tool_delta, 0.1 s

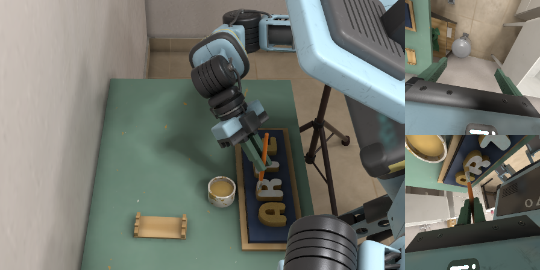R 142 883 739, 51 70 -50, 70 0 71, 9. L 124 686 275, 0 100 0, 2 0 -100, 110. Base. Camera 1016, 1 73 68, 100 -2 0

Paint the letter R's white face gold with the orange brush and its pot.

R500505501500500500491 L500500500 B500500500
